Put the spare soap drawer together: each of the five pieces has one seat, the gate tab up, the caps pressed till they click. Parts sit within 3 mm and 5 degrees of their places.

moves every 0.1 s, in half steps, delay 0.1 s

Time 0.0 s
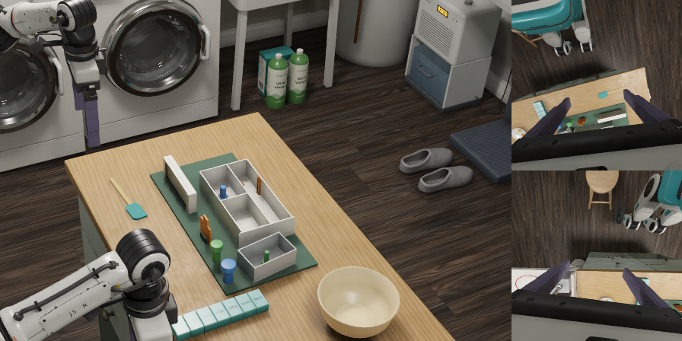C539 R472779458500600500466500594128e408732424 L424771615500600500465500594128e371738657

hold
B502500495
B508500483
B515500467
R503502497 B522499452
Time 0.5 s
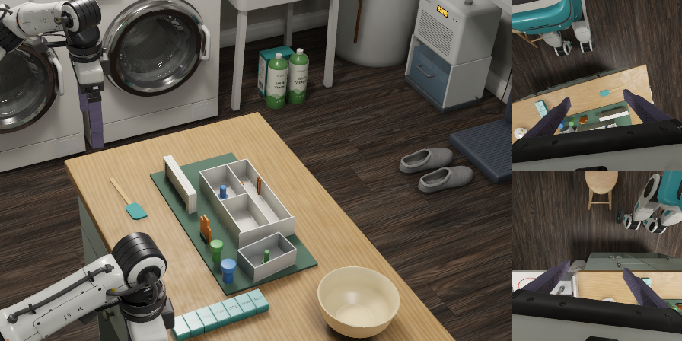C539 R471778454500600500469500595128e407732423 L428771614500600500469500595128e375738657

R500502497 L503502497 B527498441
L503500497 B530498435
B531498433
L500500500 B530498435
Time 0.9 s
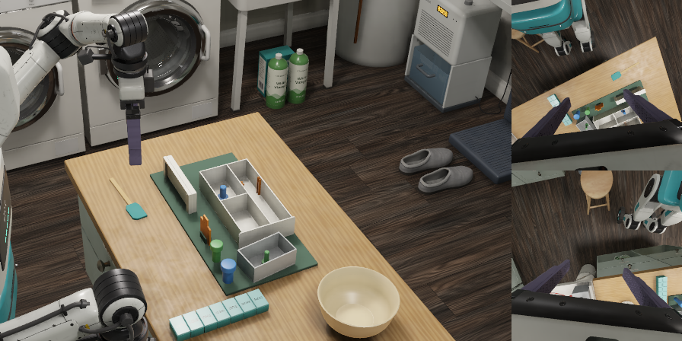C539 R466779436500600500487500599128e398733417 L453771600500600500487500599128e406738653

B527499442
B521499453
B515499467
R498498501 B508500483
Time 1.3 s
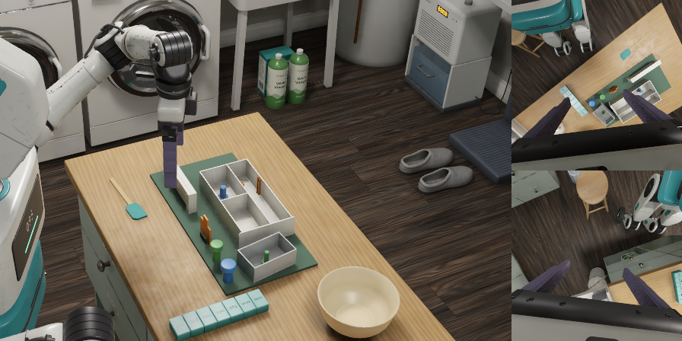C539 R459779421500600500503500600128e387733414 L473771585500600500503500600128e438738644

R501498502 L497500503
L498500504
hold
hold
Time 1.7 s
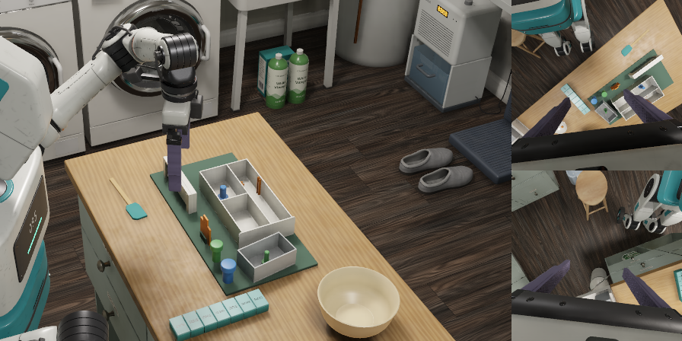C539 R458778420500600500505500600128e386732413 L475771584500600500505500600128e443738642

hold
hold
L501502502500500500460
L509516505500498500460e495500507
L520536509500494500460e489498512
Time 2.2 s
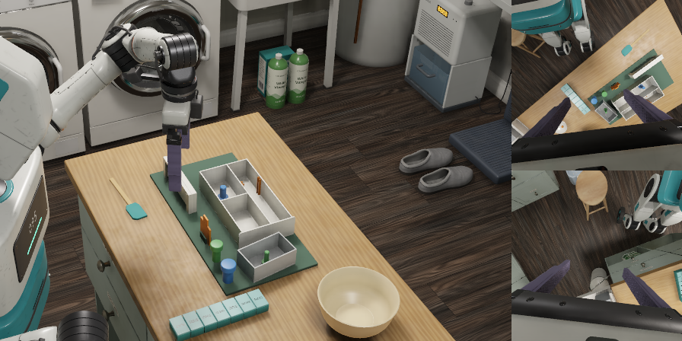C539 R458779420500600500505500600128e386732413 L475771584500600500505500600128e443738642

L534558516500492500500e487502516
L546578522500488500460e495518519
L550590524500488500460e507532518
L549596522499488498460e510538515
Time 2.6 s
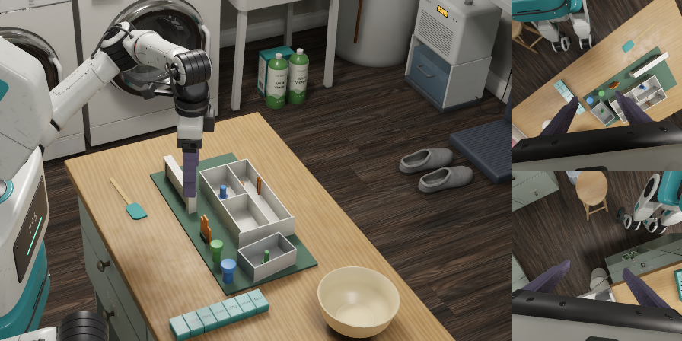C539 R458779419500600500505500600128e386732413 L482784587499600500498500600082e441740645

L545598520500488497500
L538596518502490499500
L528586513500492500500
L518574509
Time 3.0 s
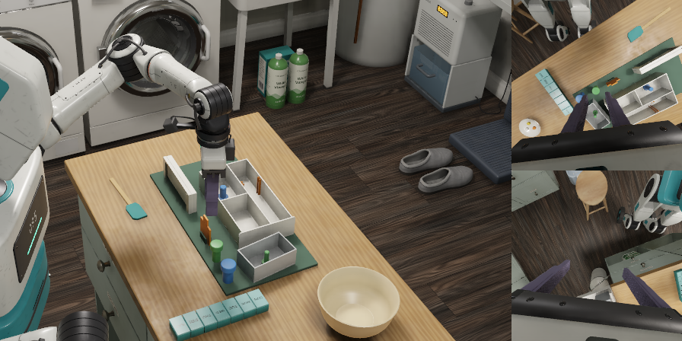C539 R458779419500600500505500600128e386732413 L492805591499600500490499599042e444749648

L508552504
L503532500
L500516500
L500508500
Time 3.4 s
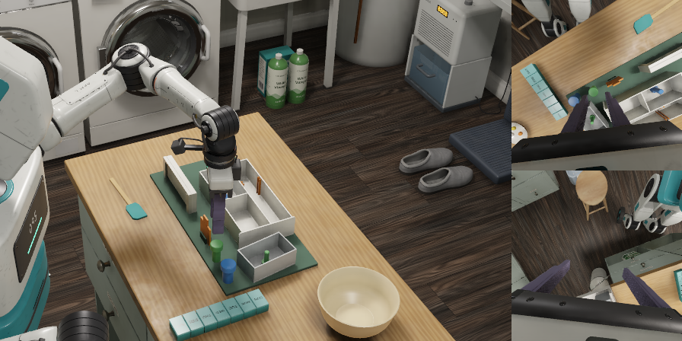C539 R458779419500600500505500600128e386732413 L494817592499600500488500599042e445754649

hold
hold
hold
hold
L501510494
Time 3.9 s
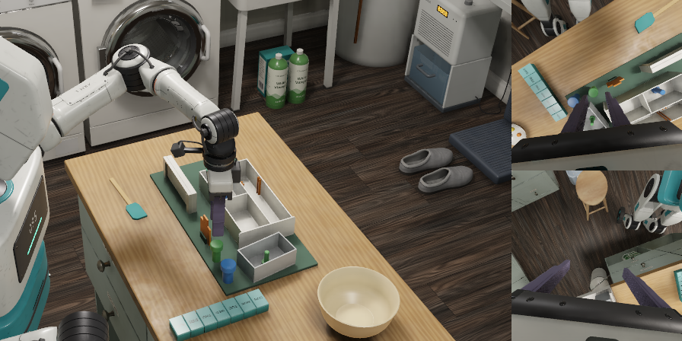C539 R458779419500600500505500600128e386732413 L494819592500600500488500599042e445755649

L500522487
L500540487
L501552492e506512498
L500546497
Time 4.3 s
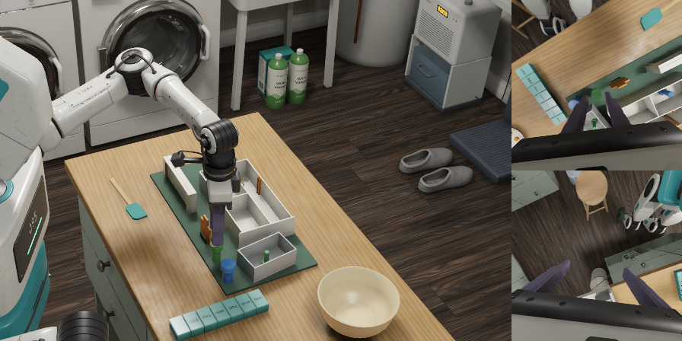C539 R458779419500600500505500600128e386732413 L494825590499600500488500599042e447756648

L500532497
L499520498
L500510500
hold
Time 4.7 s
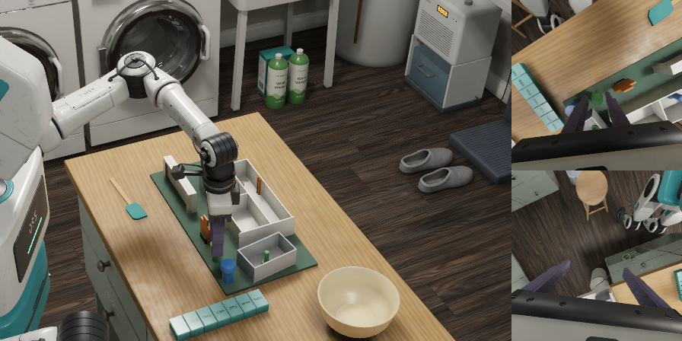C539 R458779419500600500505500600128e386732413 L494831590500600500488500599042e448758648

L500502500
hold
L500500500
L500500500500500500460
L500500500500500500460
L500500500500500500460
hold
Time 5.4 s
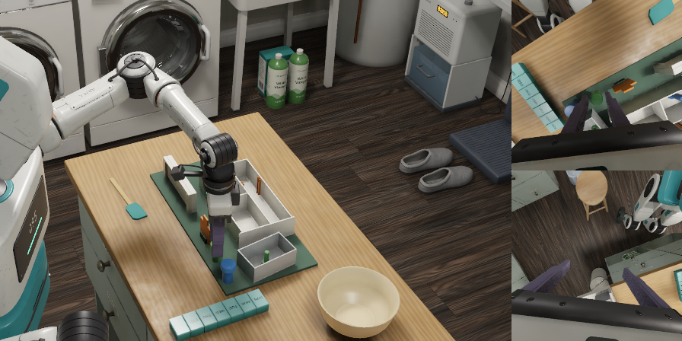C539 R458779419500600500505500600128e386732413 L494832590500600500488500599042e448759648

L500500500500500500460
hold
L500496500
L500478500
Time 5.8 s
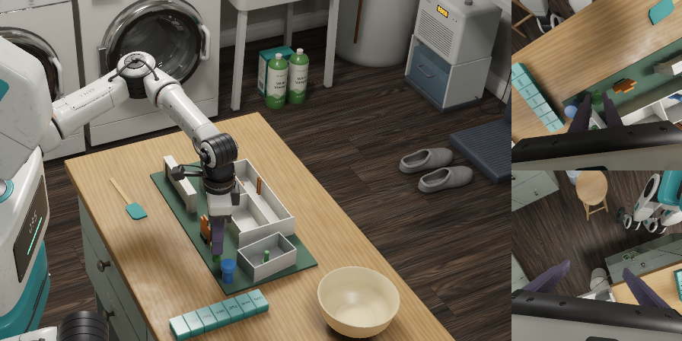C539 R458779419500600500505500600128e386732413 L494832590500600500488500599027e448759648

L504454499500498500500
L522428498500492500500
L543414496500486500500
L575432494500476500500
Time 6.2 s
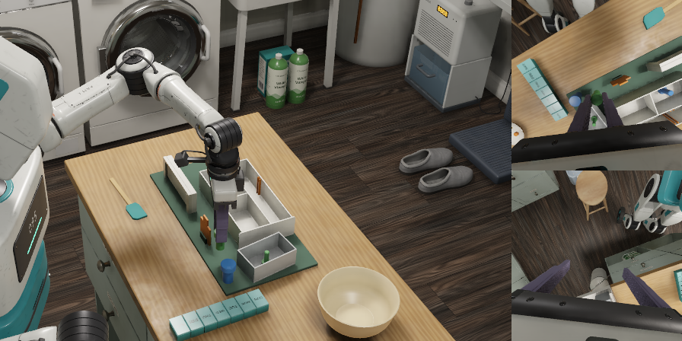C539 R458779420500600500505500600128e386732413 L498820590500600500484500599027e448755647

L599464492502468499500e542480428
L599490492502468499500
L585504493500474497500
L553518499500484497500
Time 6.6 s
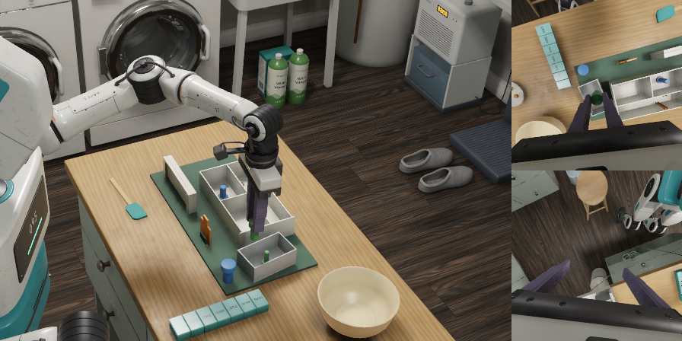C539 R458779419500600500505500600128e386732413 L517812588499600500463500593027e456751633

L526522500502492496500
L510518500
hold
L500504500
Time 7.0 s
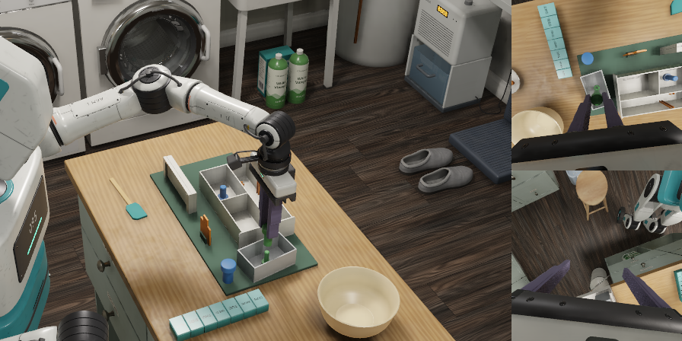C539 R458779420500600500505500600128e386732413 L522816587500600500458500591027e459754627

hold
hold
hold
L500506500
L498516501
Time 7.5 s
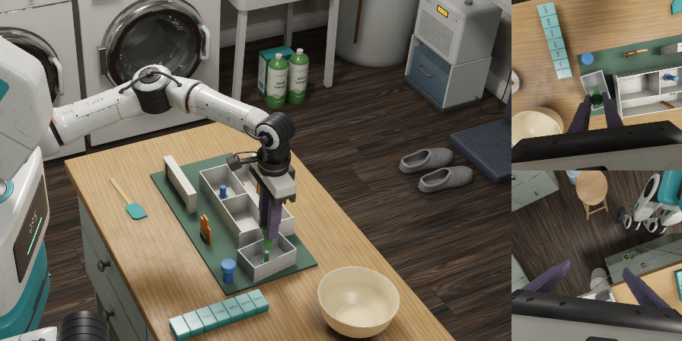C539 R458779419500600500505500600128e386732413 L522816587500600500458500591027e459754627

L500522503
L501524502
L500524500
L500524500
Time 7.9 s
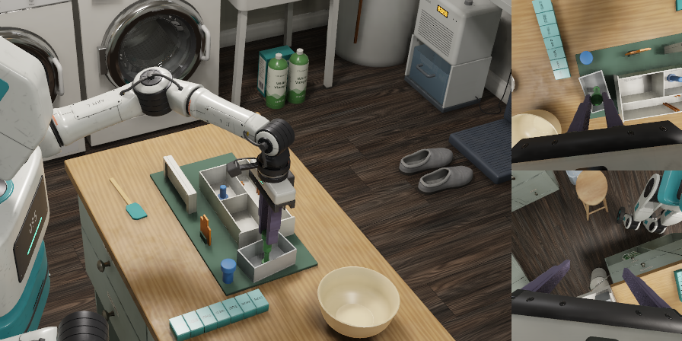C539 R458779419500600500505500600128e386732413 L522821588500600500458500591027e459756628

L500526500
L500530500
L500530500
L500524500
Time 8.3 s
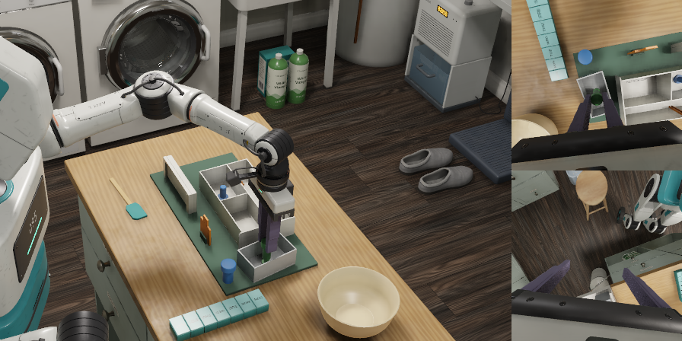C539 R458779419500600500505500600128e386732413 L522827588500600500458500591027e459758629

L500518500
L500514500
L500516500
hold
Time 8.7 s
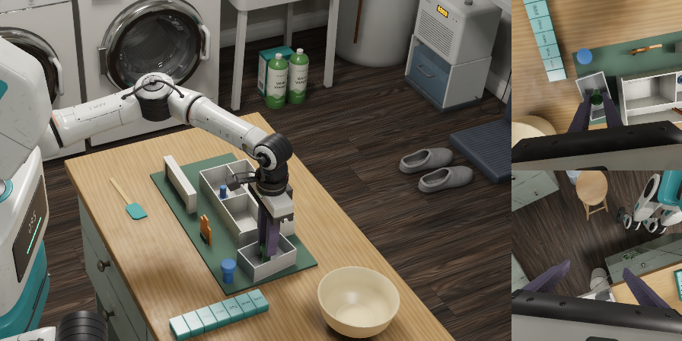C539 R458778419500600500505500600128e386732413 L522829588501600500458500591027e459760629

L500516500
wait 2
L498486501
L498456501500498500500
L498418507500488500500
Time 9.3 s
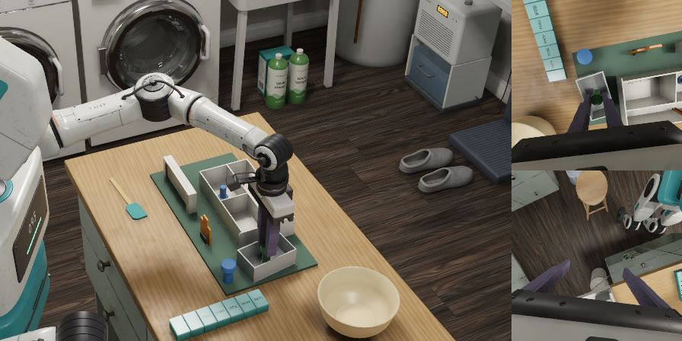C539 R458779419500600500505500600128e386733413 L522829588500600500458500591027e459760629

L491406515500476500500
L485430530500456500500e480458516
L480462545500436500500e477472532
L479482550498428501500e476490540
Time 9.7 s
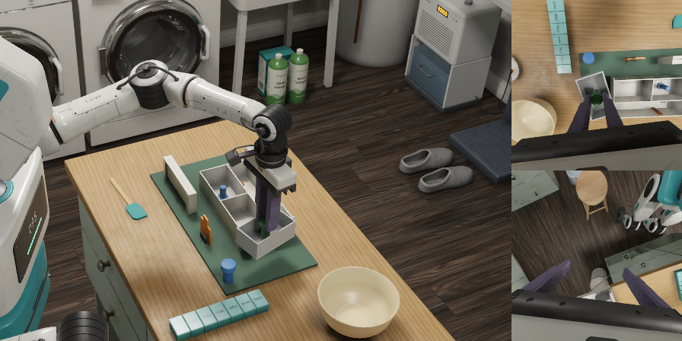C539 R458779419500600500505500600128e386732413 L520812591501600501441500581027e457751631

L479490550498428501500e476496540
L478496549500428500500e475494539
L478498549500428500500e473494537
L478502549500428500500
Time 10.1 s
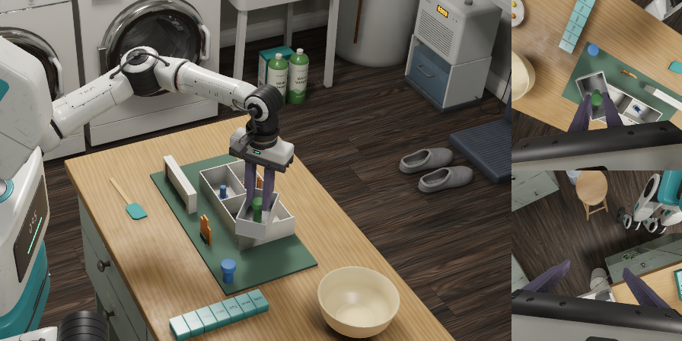C539 R458779420500600500505500600128e386732413 L516809601500600500410500544027e451750640

L479502548500428500500
L481504541498438501500
L484506534498450501500
L489514522501468502500
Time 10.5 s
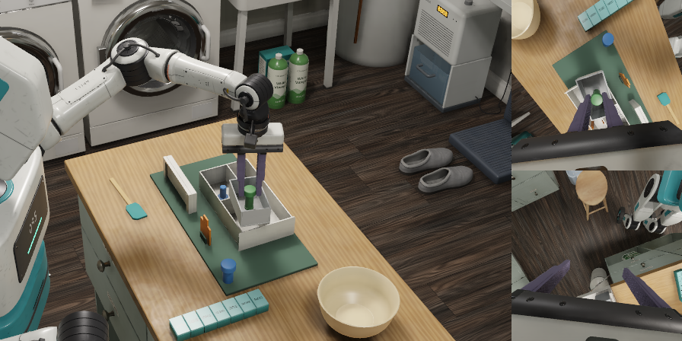C539 R458779420500600500505500600128e386732413 L511810613500600500401500486027e445750648

L496518511501486502500
L500514503
L500506500
L500502500
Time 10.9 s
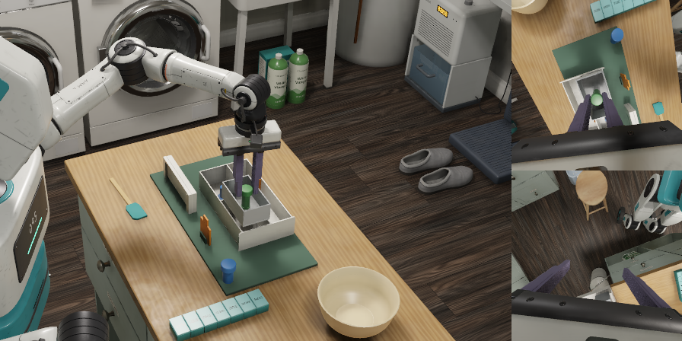C539 R458779419500600500505500600128e386732413 L510813616500600500404500471027e443751650

hold
hold
L500504500
L500508500
L500510500
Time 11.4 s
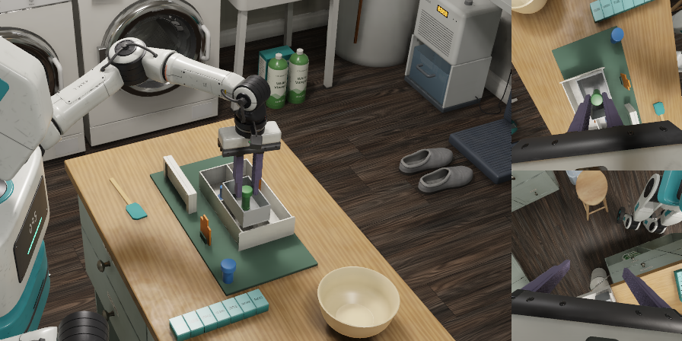C539 R458779419500600500505500600128e386732413 L510814616500600500404500471027e443751650

L500508500
L500508500
L500510500
hold
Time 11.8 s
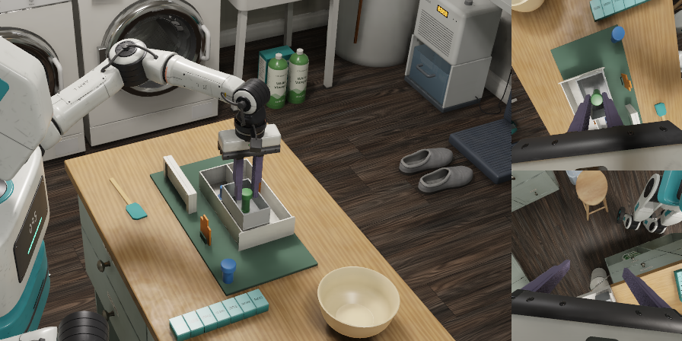C539 R458779419500600500505500600128e386732413 L510816616500600500404500471027e443752650

hold
hold
hold
L500510500
L500520500
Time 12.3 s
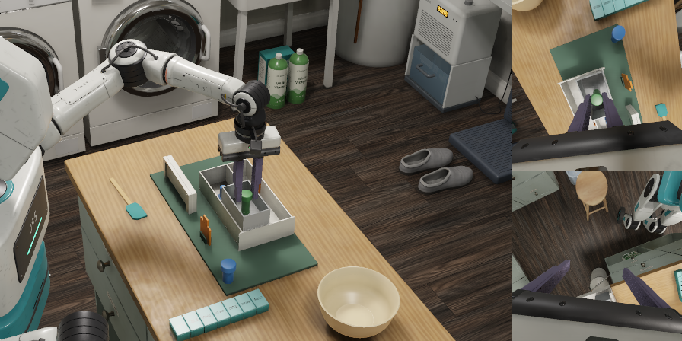C539 R458779419500600500505500600128e386732413 L510817616500600500404500471027e443753650

L500528500
L500532500
L500534500e500506503
L500530500
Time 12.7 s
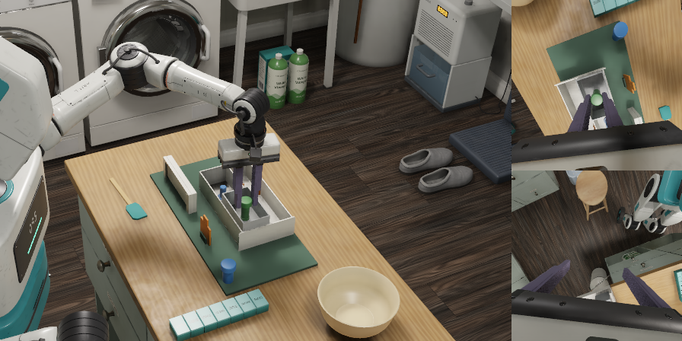C539 R458779419500600500505500600128e386732413 L510822616499600500404500471027e444755651

L500522500
L500516500
L500512500
L500508500
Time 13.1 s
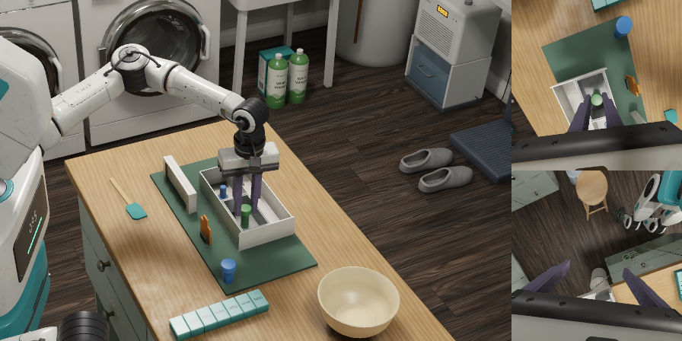C539 R458779419500600500505500600128e386732413 L510828616500600500404500471027e444756651

hold
hold
L500502500500498500515
L500502500500498500510
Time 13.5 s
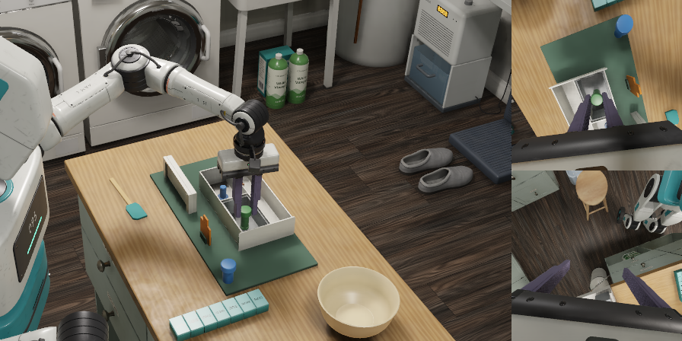C539 R458779419500600500505500600128e386732413 L510829616500600500404500471027e444756651

hold
hold
hold
hold
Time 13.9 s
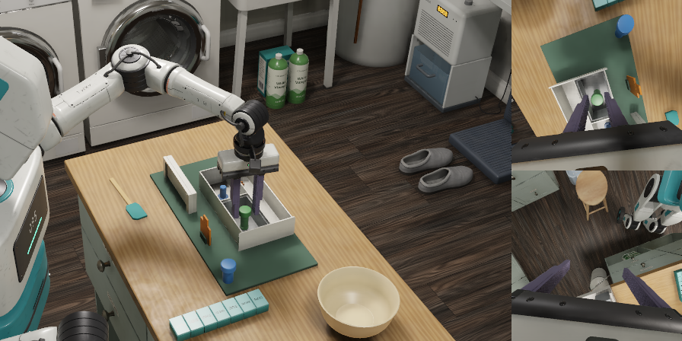C539 R458779419500600500505500600128e386732413 L510829616500600500404500471037e444756651

L500498500
L497480503
L489460509
L460452527500496500500
L431456548500492500500
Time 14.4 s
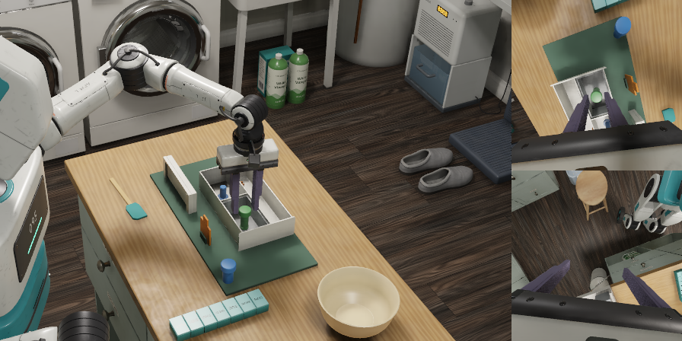C539 R458779419500600500505500600128e386732413 L509824617500600500404500470037e443755652

L413472565500488500500
L406488568498488501500
L402498569500488503500
L403502568501486502500
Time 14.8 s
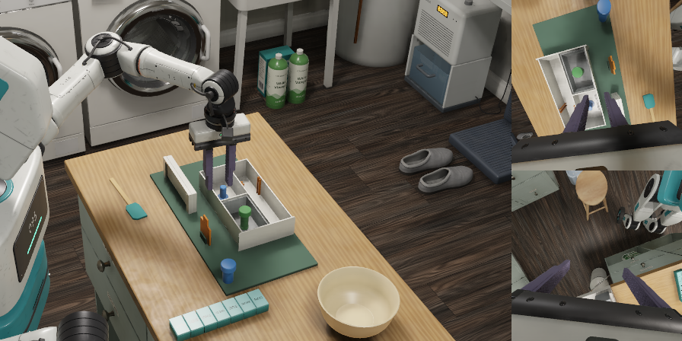C539 R458779420500600500505500600128e386732413 L492818629501600500407501463037e425757666

L415506561501488502500
L434508548500492503500
L460514530
L480520514501498502500
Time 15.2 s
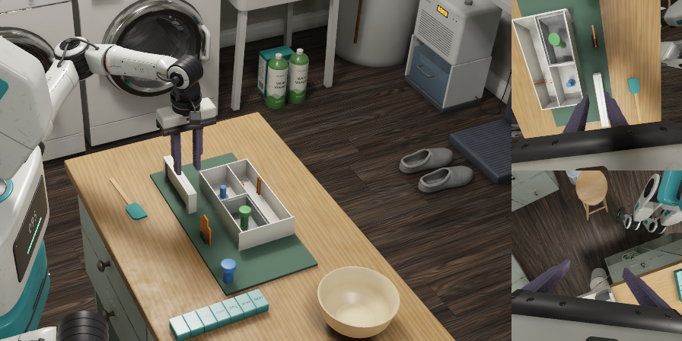C539 R458779420500600500505500600128e386732413 L473819642501600499410501456037e407767675

L492516506
L498508501
hold
hold
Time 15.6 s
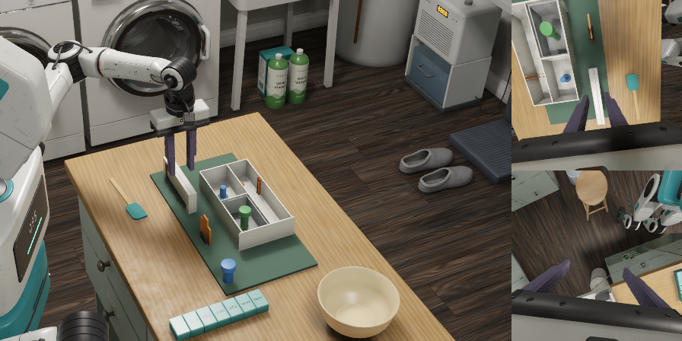C539 R458779419500600500505500600128e386732413 L471822644501600500411501455037e404769675

hold
L500512500
L500524500500498500500
L500528500
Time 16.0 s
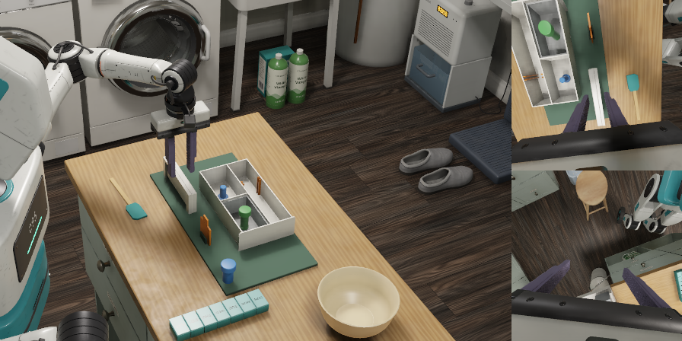C539 R458779419500600500505500600128e386732413 L471824644500600500411500455037e404769675

L501524502
L500518500
L500512500
hold
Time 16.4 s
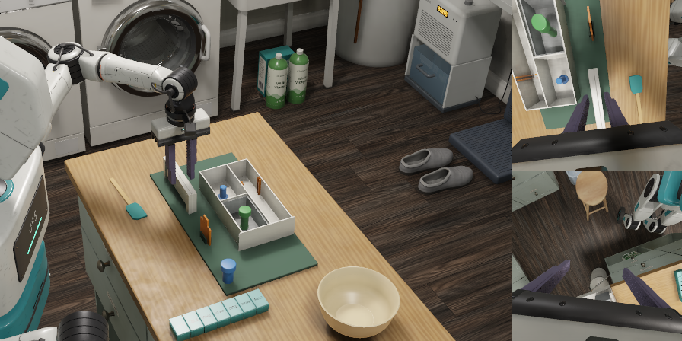C539 R458779419500600500505500600128e386732413 L471828644500600500411500454037e403770675

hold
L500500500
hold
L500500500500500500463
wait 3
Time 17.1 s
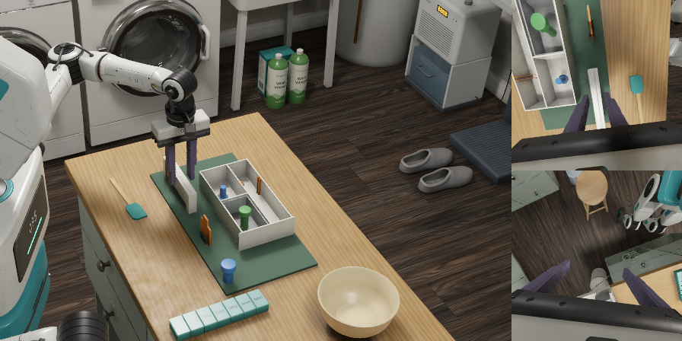C539 R458779419500600500505500600128e386732413 L471829644500600500411500454026e403770676

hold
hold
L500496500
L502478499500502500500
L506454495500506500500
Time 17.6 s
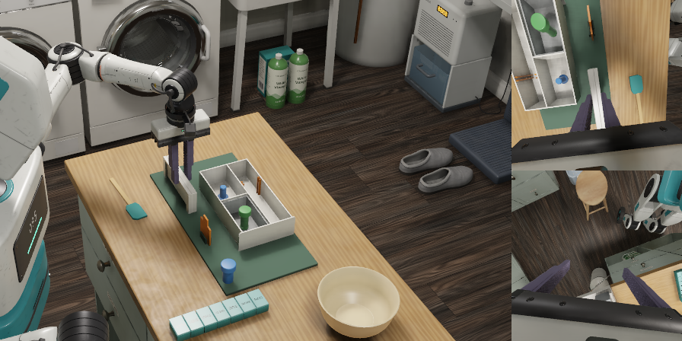C539 R458779420500600500505500600128e386732413 L471828644500600500411500454021e403770675

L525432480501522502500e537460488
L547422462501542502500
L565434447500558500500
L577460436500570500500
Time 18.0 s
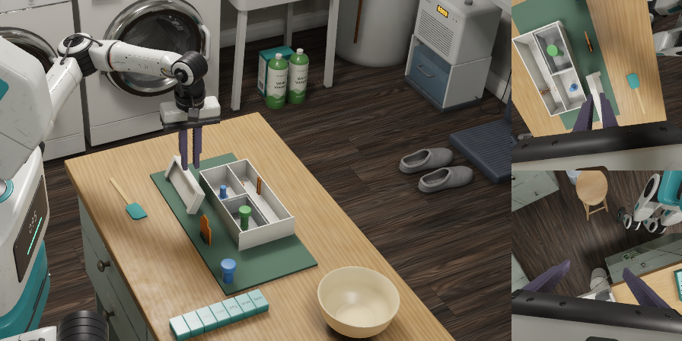C539 R458779419500600500505500600128e386732413 L478813638500600500403500476006e411763673

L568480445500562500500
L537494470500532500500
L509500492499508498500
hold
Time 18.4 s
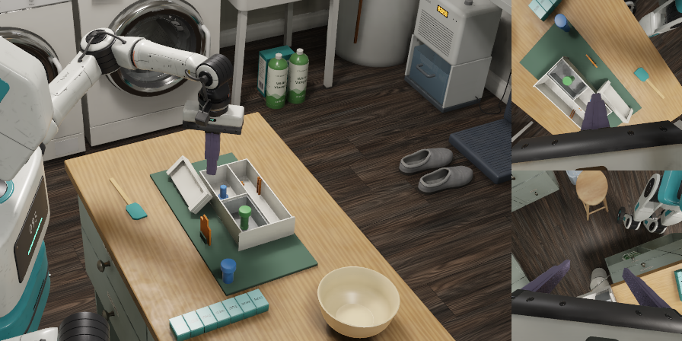C539 R458779419500600500505500600128e386732413 L490809629499600500401499511000e426754665

hold
hold
L491504518502490509540
L481508541501478517540
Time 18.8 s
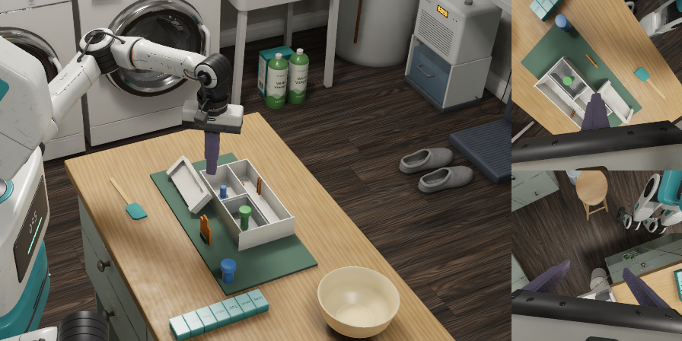C539 R458779419500600500505500600128e386732413 L489809629499600500400499510000e425755665

L474514560499466527540
L465516574498456535540
L463520579496454539540
L465524572492456538540
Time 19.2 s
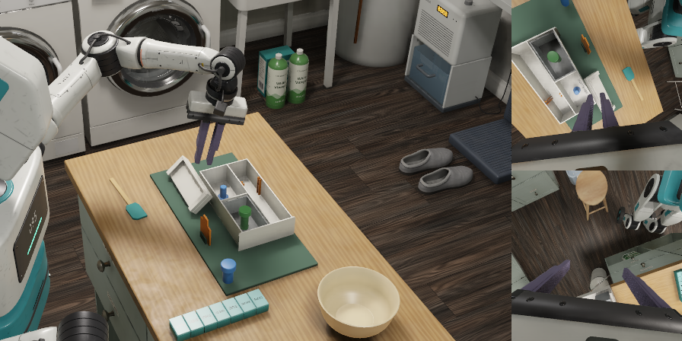C539 R458779419500600500505500600128e386732413 L484812641481598497403480487017e426756665

L470532558490462536526
L477536544490472532500
L488534523492486522500e530510483
L493528508496496514500e521504485
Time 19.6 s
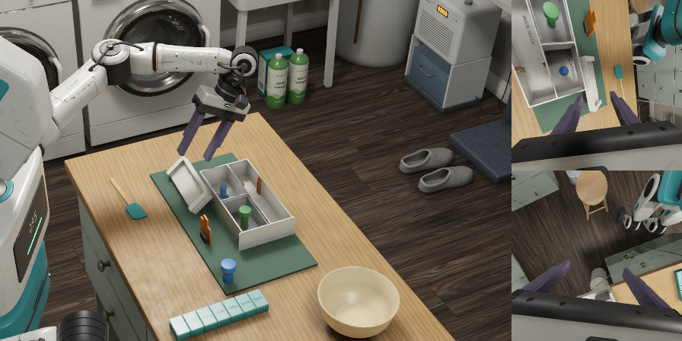C539 R458779420500600500505500600128e386733413 L477819655456587479421451463065e431760663

L498516501
L500508500500500503500
hold
hold
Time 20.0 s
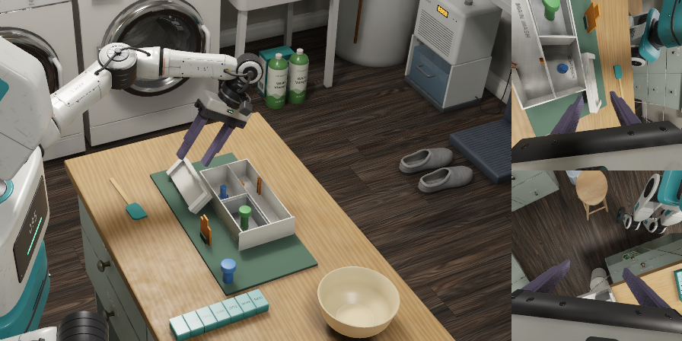C539 R458779419500600500505500600128e386732413 L477823655452585477424447463065e434761661

hold
L496508498
L492516496
L488522494
